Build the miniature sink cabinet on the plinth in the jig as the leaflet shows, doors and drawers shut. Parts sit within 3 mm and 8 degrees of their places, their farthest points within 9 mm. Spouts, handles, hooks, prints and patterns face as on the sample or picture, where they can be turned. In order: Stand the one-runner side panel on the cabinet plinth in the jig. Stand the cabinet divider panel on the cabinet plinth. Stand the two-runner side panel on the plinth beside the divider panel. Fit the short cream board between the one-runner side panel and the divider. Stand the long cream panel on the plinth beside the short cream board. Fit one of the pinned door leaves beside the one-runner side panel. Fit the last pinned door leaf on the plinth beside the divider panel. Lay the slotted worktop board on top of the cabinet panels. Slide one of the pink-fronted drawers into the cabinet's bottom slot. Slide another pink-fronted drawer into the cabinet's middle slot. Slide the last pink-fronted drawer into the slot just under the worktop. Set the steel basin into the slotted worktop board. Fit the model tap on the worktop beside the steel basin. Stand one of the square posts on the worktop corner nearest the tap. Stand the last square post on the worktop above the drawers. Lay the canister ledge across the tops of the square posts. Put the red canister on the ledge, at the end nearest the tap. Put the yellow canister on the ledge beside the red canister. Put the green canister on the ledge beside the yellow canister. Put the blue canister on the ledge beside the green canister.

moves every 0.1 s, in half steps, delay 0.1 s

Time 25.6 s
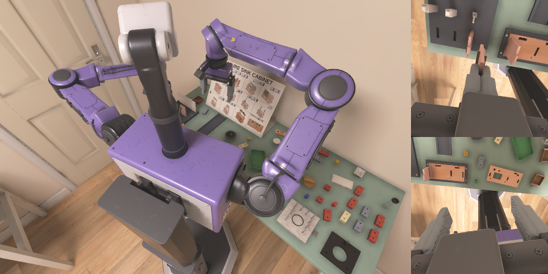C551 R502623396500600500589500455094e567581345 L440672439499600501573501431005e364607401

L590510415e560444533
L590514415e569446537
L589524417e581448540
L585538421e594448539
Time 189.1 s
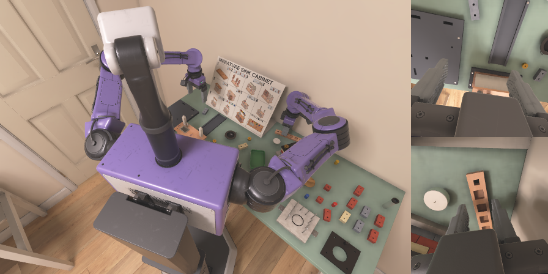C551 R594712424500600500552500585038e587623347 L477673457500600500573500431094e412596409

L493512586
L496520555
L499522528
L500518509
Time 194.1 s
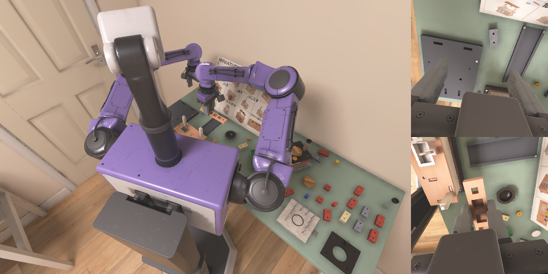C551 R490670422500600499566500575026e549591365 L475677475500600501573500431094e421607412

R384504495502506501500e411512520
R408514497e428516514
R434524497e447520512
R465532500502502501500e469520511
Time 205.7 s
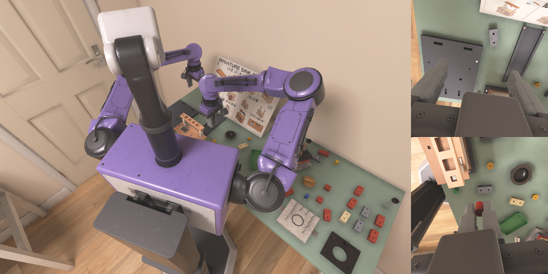C551 R493671405500600498569501572014e558589360 L475677475500600501573500431094e422607412

R394470567e396516537
R403476562e399522532
R412486555e405528526
R433510543
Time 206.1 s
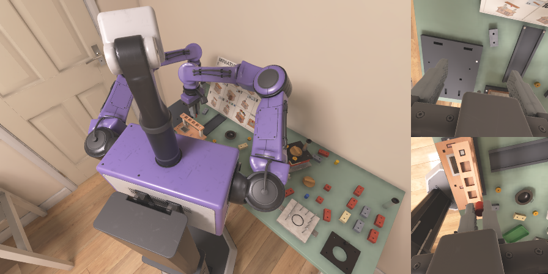C551 R474666417500600499569501572014e539592367 L475678475500600501573500431094e422607412

R453532532
R476542520
R491538511
R498522504
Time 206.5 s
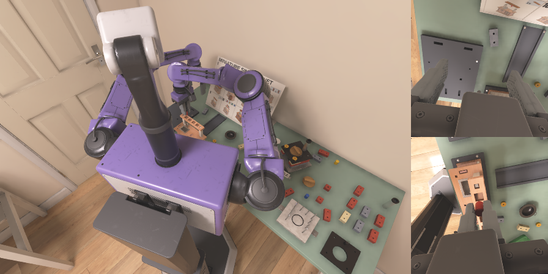C551 R464670423500600499569500572014e527598371 L475677475500600501573500431094e422607412

hold
hold
hold
hold
R500500500
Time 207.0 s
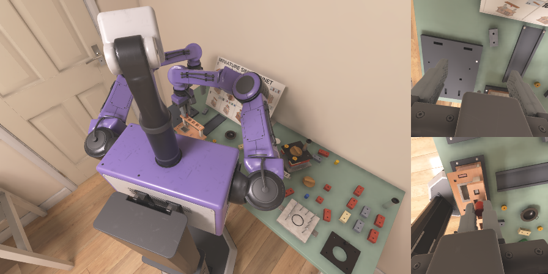C551 R464673424500600500569500572014e527599371 L475677475500600500573500431094e422607412

R500504500
R499508497
R501512498
R501512498
R500512500
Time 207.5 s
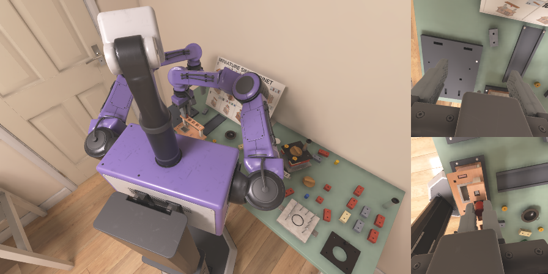C551 R464675424500600500569500572014e527599371 L475677475500600500573500431094e422607412

R500510500
hold
R500502500
hold
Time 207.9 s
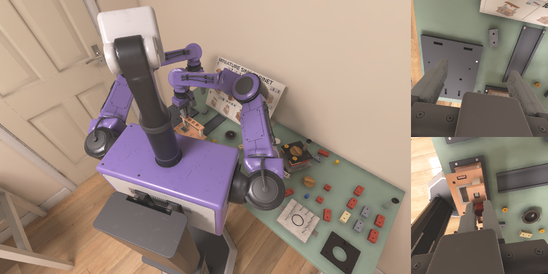C551 R464676424500600500569500572014e527600372 L475677475500600500573500431094e422607412

hold
hold
R500500500500500500510
R500500500500500500509
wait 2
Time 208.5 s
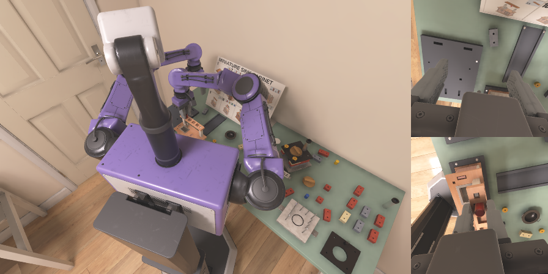C551 R464676424500600500569500572023e527600372 L475677475500600500573500431094e422607412

R500498500
R500486500
R501472498
R508454497e511482494
R518446495e522476490
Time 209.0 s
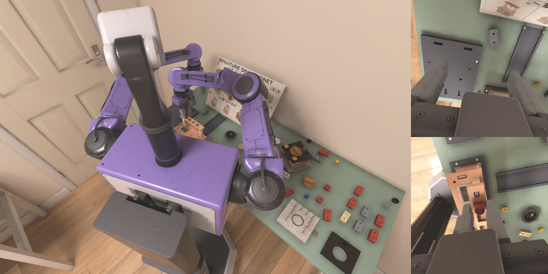C551 R464674424500600500569500572023e527599371 L475678475500600500573500431094e422607412

R540454489e540474489
R564474484498498499500e558474486
R590494478498496499500e582478483
R608504473496494498500e593482477
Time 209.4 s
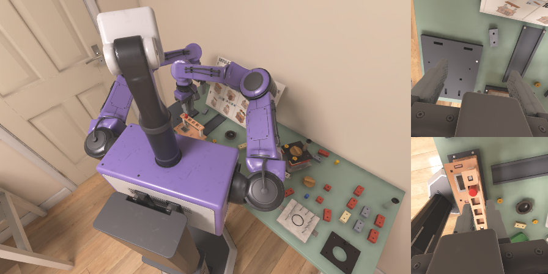C551 R470666422500600500569500572023e534594369 L475677475500600500573500431094e422607412

R618510469497494497500e600488472
R621512468497494497504e599492465
R620514470e596496459
R620514470497496497500e592500455
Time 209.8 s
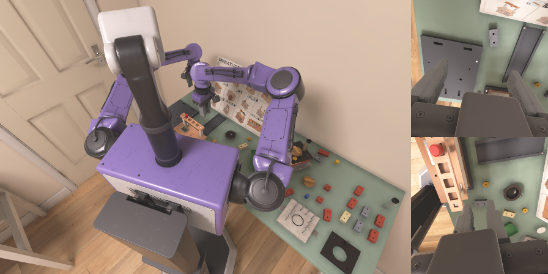C551 R491667417501600499566500575023e552592364 L475678475500600500573500431094e422607412

R620512470497496497500e589506452
R621512468497494497500e584508447
R621514468497494497500e581512444
R621514468497494497500e577514440
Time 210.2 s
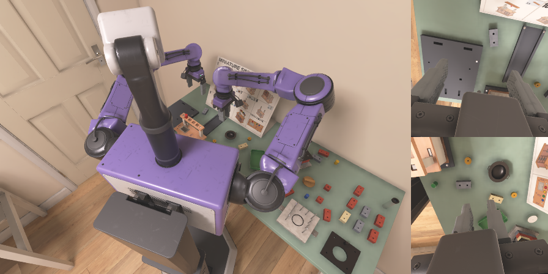C551 R513669411502600498564500577027e569592355 L475678475500600500573500431094e421607412

R620514470497494497500e571518437
R622512471497494497500e566522433
R622512471497496497500e564526430
R623514469497496497500e557528431
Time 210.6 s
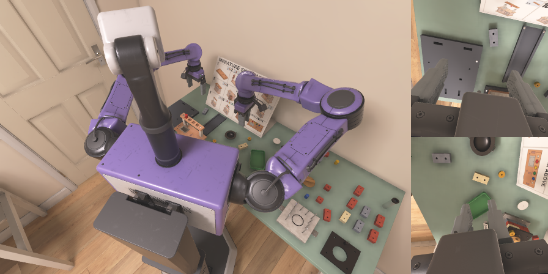C551 R535672405504600497561500579027e583595343 L475678475500600500573500431094e422607412

R621514468497496497500e550528430
R621514468497494497500e543530432
R620512470497494497500e539532432
R622512471497494497500e533534434
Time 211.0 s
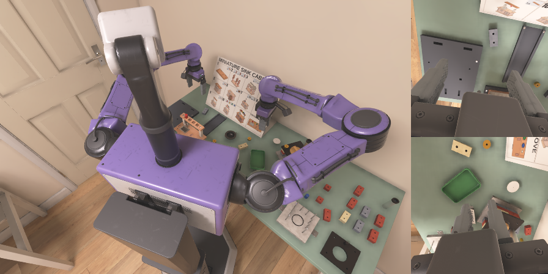C551 R557674399505600496559500581027e593601329 L475677475500600500573500431094e422607412

R622512471497496497500e528532436
R622514471498496495500e524534441
R622512471498496495500e519534447
R623514469497494497500
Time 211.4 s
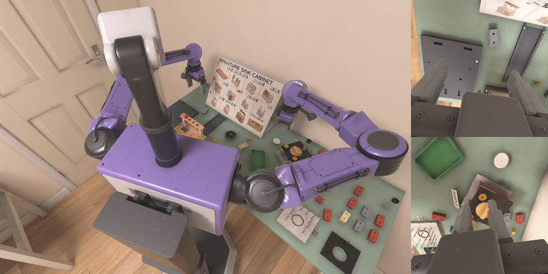C551 R579676394506600495556500583027e598607317 L475677475500600500573500431094e422607412

R623512469497494497500
R622512471
R620512470500496496500
R620512470500494496500
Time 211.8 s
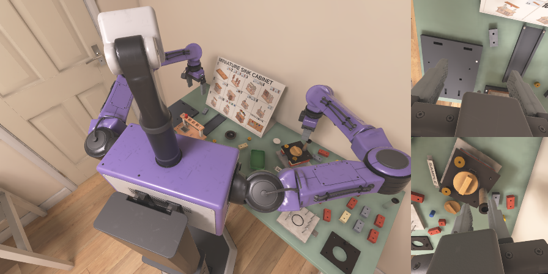C551 R602679388508600494553501585027e601613308 L475677475500600500573500431094e421607412

R618514469498494495500
R618518469497494497500
R615530472497496497500
R608546473499496497500
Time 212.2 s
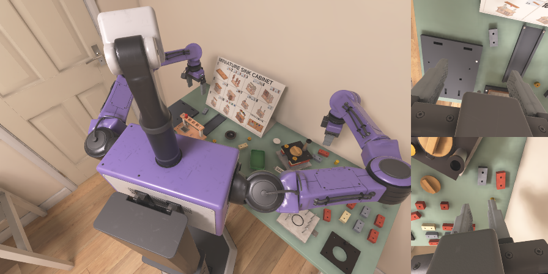C551 R624682382510599494550500586027e601616304 L475677475500600501573500431094e421607412

R590570478500496496500e502520516
R571590483e502524525
R546602490e501526529
R526600496e500526530
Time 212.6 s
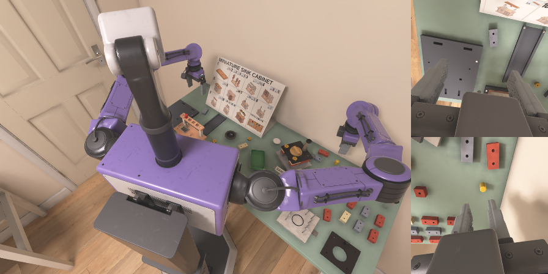C551 R641693378511599493548501588027e601619307 L475677475500600501573500431094e421607412

R509580500e498520523
R502552501
R497526501
hold
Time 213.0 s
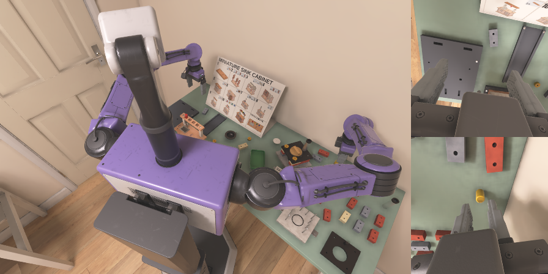C551 R645708377512599493548500588027e601622312 L475677475500600501573500431094e421607412

hold
hold
R500510504
R499520506
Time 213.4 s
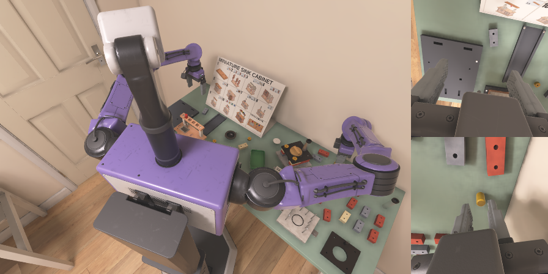C551 R645710377512599494548500588027e601623312 L475677475500600501573500431094e422607412

R499530506
R498528504500498500500
R500520500
hold
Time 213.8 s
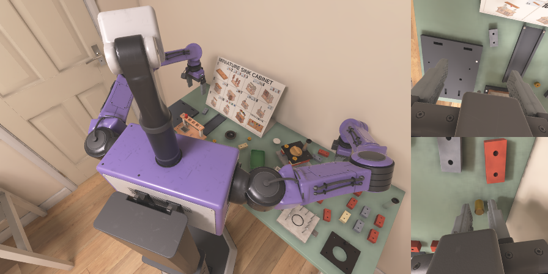C551 R645715378512599493548500588027e601624315 L475678475500600500573500431094e422607412

hold
R498500499500500500473
hold
hold
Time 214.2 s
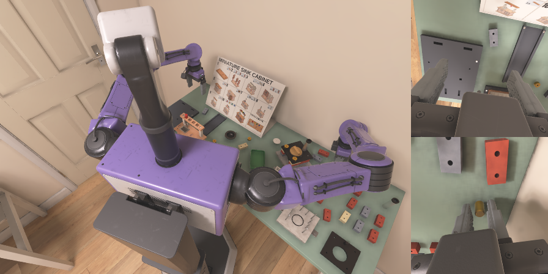C551 R645716378512599493548500588014e601624315 L475677475500600501573500431094e422607412

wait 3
R500486500
R500470500
R500440500
R500416500
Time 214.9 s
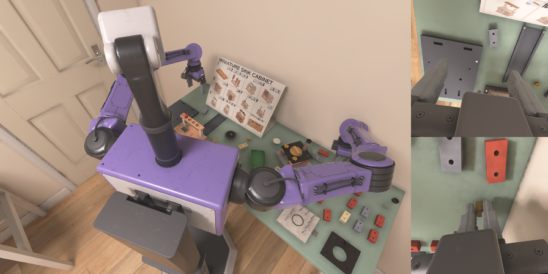C551 R645713378512599494548500588014e601624314 L475678475500600500573500431094e422607412

R495394502
R486386503
R468388508498502499500e500482470
R447398512
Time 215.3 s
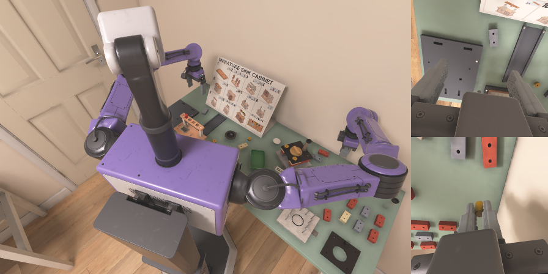C551 R644696378512599494548499588014e601619309 L475677475500600500573500431094e422607412

R422418518497504501500
R403438523499504502500
R388462525499506502500
R381478527499506502500
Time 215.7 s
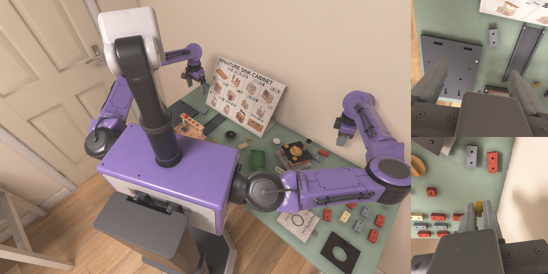C551 R631680381513599493549500587014e601616304 L475677475500600500573500431094e422607412

R379488528499506502500
R377492527
R377494527499506502500e494482533
R377494527499506502500
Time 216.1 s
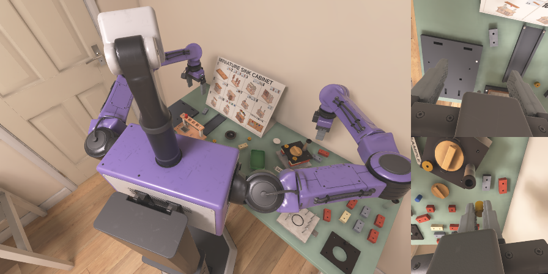C551 R610676386512599493552500585014e601612307 L475677475500600500573500431094e422607412

R377494527499506502500
R379492528500504500500
R379492528500504500500
R379492528501506503500e475466561
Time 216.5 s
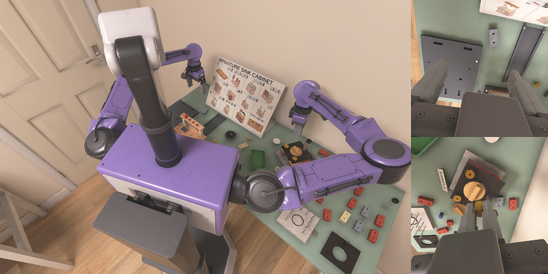C551 R587675391512599492555500583014e599607315 L475677475500600501573500431094e422607412

R378492525501506503500e472468564
R379494526501506503500e466468568
R379494526e457466573
R379492528499506502500e452470575
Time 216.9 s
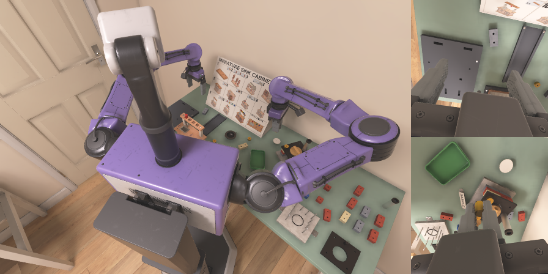C551 R565673396512599492558500581014e593600327 L475677475500600501573500431094e422607412

R376490529e446470574
R379492528500506500500e439472574
R379494528502506501500e434476571
R379492528502506501500e429480567
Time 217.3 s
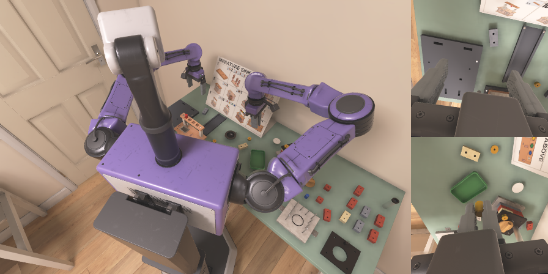C551 R543672402512599491561500580014e583595341 L475677475500600501573500431094e422607412

R379492528501504503500e424484565
R379492528501504503500e418488562
R379492528501506503500e415492559
R379492528502506501500e410496555
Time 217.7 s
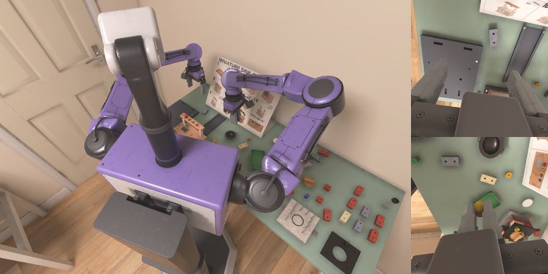C551 R521670407511599491563500577014e569591353 L475677475500600501573500431094e422607412

R379492528500506500500e406500550
R379492528e402504544
R381490528501504503500e400508539
R381492528501504503500e400514533
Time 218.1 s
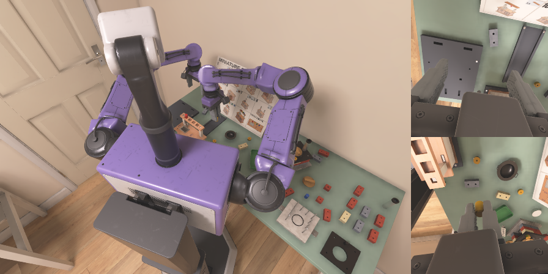C551 R498669412511599490566500575014e552591363 L475677475500600501573500431094e422607412

R386492526502506501500e400518528
R393496525502506501500
R414506521
R439520515
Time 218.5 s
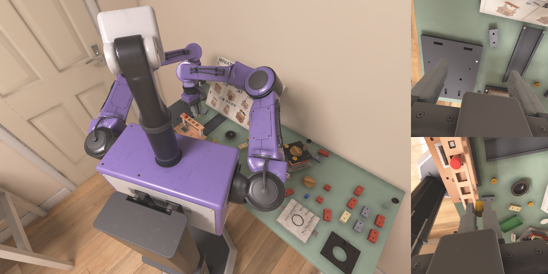C551 R477668417511599490569500573014e533594369 L475677475500600501573500431094e422607412

R467530510
R487532505
R497522501
hold
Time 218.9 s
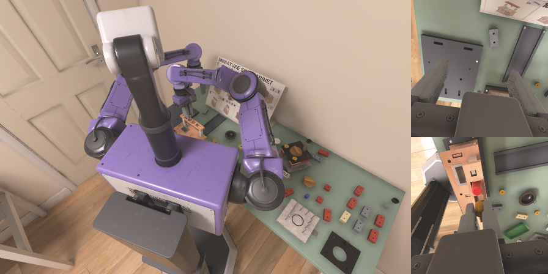C551 R469672419510599490569500572014e525598371 L475678475500600500573500431094e422607412

hold
hold
hold
R502504501500502500500
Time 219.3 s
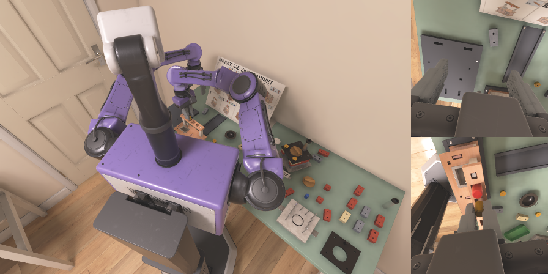C551 R469673419510599490569500572014e525598371 L475677475500600501573500431094e422607412

R502506501
R500510500
R500510500
R500512500
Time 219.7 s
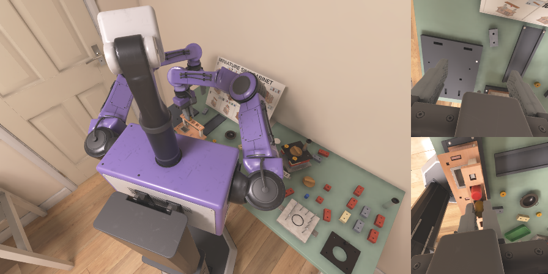C551 R469675419510599490570500572014e525599371 L475677475500600500573500431094e422607412

R500510500
hold
hold
hold
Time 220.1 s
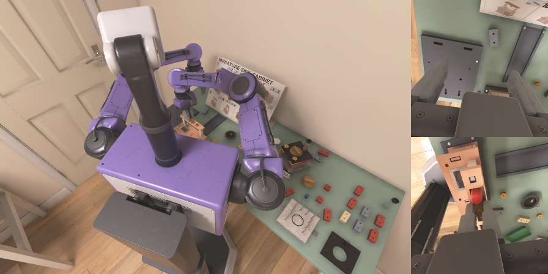C551 R469676419510599490570500572014e525600371 L475677475500600500573500431094e422607412

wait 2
R501500498500500500510
R500500500500500500509
R500500500
hold
R501498498
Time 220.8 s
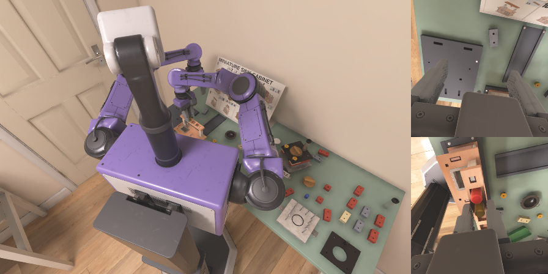C551 R469676419510599490570500572023e525599371 L475677475500600500573500431094e422607412

R501486498
R501472498e508492497
R503458493502500501500
R510454482
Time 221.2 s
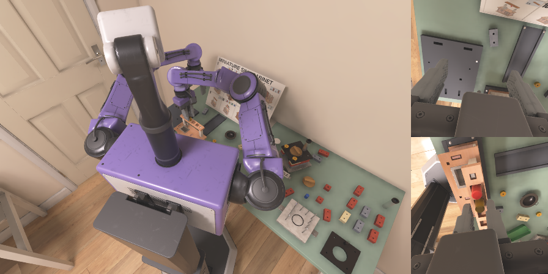C551 R469673419510599490570500572023e525598371 L475677475500600500573500431094e422607412

R520468461503500503500
R534490438504500506500
R546508415506500507500e590458470
R555518400508500508500e597462464
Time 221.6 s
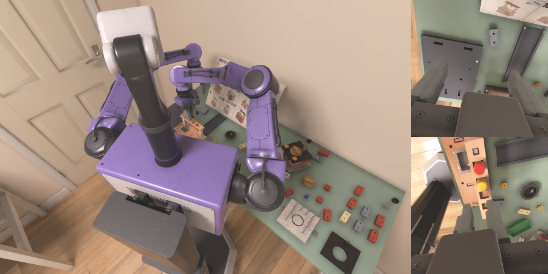C551 R473669411507599493570500572023e532592368 L475678475500600500573500431094e422607412

R558530392508498508500e596470461
R557546396505498509504
R548568410503500508500
R538590427504500506500e540516494
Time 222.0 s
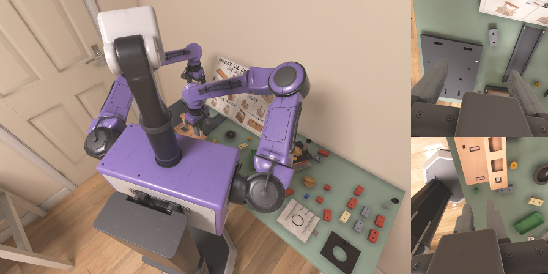C551 R483675392502600498569500572027e550586361 L475677475500600501573500431094e422607412

R524608451e515534515
R514618473e493548532
R506618487e478556541
R502610496e474556539
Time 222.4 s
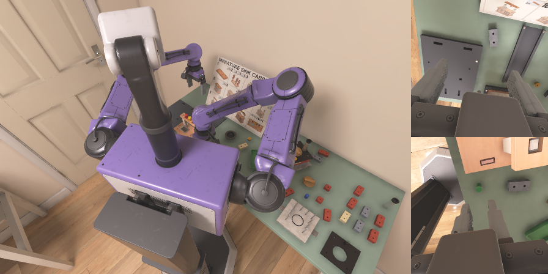C551 R488695384500600500569500572027e554591363 L475677475500600501573500431094e422607412

R501584498e479546528
R500556500
R500526500
hold
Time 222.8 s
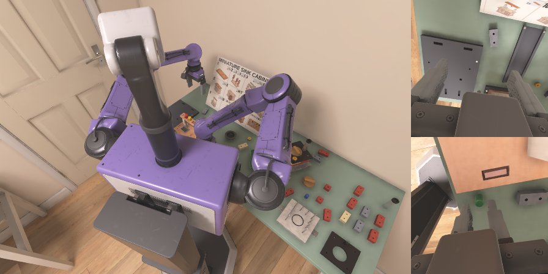C551 R488710383500600499569500572027e550600368 L475678475500600500573500431094e421607412

R500502500
hold
hold
R500510500
R500520500502500501500
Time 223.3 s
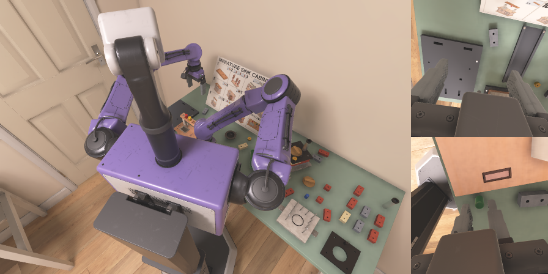C551 R488710383500600500569500572027e549600369 L475677475500600500573500431094e422607412

R500526500
R500524500
R500516500
hold
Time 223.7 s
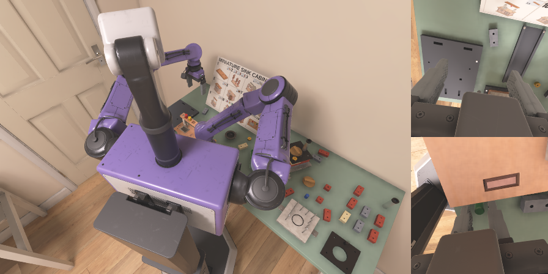C551 R488715383500600500569500572027e548602370 L475677475500600500573500431094e422607412

hold
R498500499500500500473
hold
R500500500
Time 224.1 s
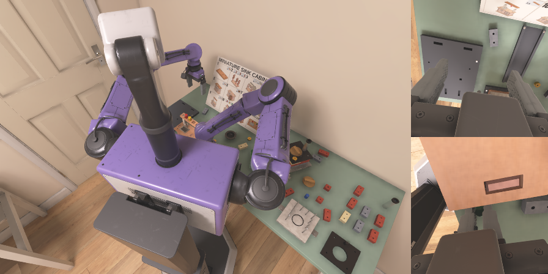C551 R487715383500600500569500572014e547603370 L475677475500600501573500431094e422607412

hold
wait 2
R500488500
R500472500e512486492
R500442500e521468483
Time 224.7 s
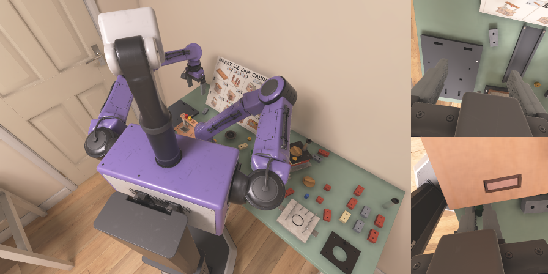C551 R488714383500600500569500572014e548603370 L475678475500600500573500431094e422607412

R500416500e529454473
R500394500e529440465
R500384500e529438458
R496380505e526442457
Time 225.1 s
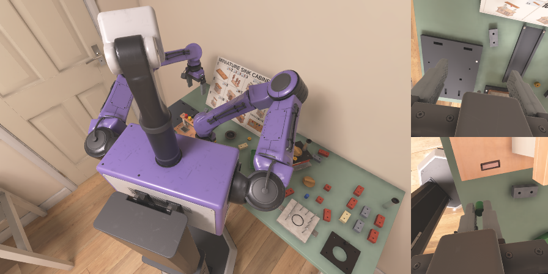C551 R488698383500600501569500572014e552595366 L475677475500600500573500431094e422607412

R492380514e520450461
R483392534e502464475
R474408559e486480492
R462432582
